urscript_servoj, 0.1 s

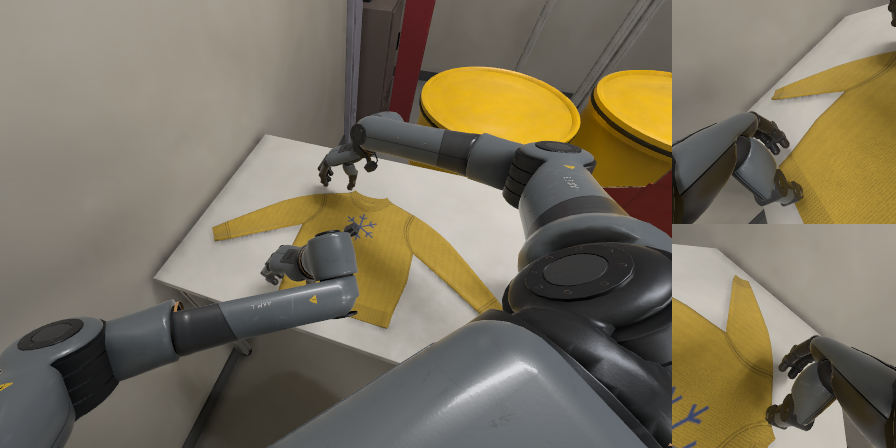R joints 41 61 -52 77 93 -42 -32, 645 -331 58, 1 0 -100, 75 67 1, 52, tips 17 13 123, 27 81 125, 6 81 124, -16 81 121. L joints 57 9 -90 94 29 -106 134, 435 -105 54, 0 0 -100, -83 -56 0, 53, tips 17 -11 124, 27 -80 125, 6 -81 125, -16 -81 121. Torso joints 713. Base. Head -29 53. Camera 116 -36 660, 53 -29 -80, -48 -88 0
servoj([0.7083, 1.0681, -0.9073, 1.3429, 1.6250, -0.7281, -0.5588]) # right
rq_move(118) # right
set_thumb([0.017, 0.013, 0.123]) # right
set_index([0.027, 0.081, 0.125]) # right
set_middle([0.006, 0.081, 0.124]) # right
set_ring([-0.016, 0.081, 0.121]) # right
servoj([1.0016, 0.1524, -1.5708, 1.6449, 0.5014, -1.8535, 2.3336]) # left
rq_move(114) # left
set_thumb([0.017, -0.011, 0.124]) # left
set_index([0.027, -0.080, 0.125]) # left
set_middle([0.006, -0.081, 0.125]) # left
set_ring([-0.016, -0.081, 0.121]) # left
set_torso([0.713])
set_base([0.000, 0.000, 0.0000])
set_head([-0.4982, 0.9196])

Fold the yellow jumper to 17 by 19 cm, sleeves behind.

servoj([0.6980, 1.0734, -0.9104, 1.3590, 1.6169, -0.7169, -0.5485]) # right
rq_move(117) # right
set_thumb([0.017, 0.013, 0.124]) # right
set_middle([0.006, 0.081, 0.125]) # right
set_ring([-0.016, 0.082, 0.121]) # right
servoj([0.9977, 0.1480, -1.5763, 1.6387, 0.4978, -1.8496, 2.3364]) # left
rq_move(143) # left
set_thumb([0.018, -0.022, 0.123]) # left
set_index([0.027, -0.074, 0.125]) # left
set_middle([0.006, -0.078, 0.125]) # left
set_base([0.000, 0.000, -0.0003])
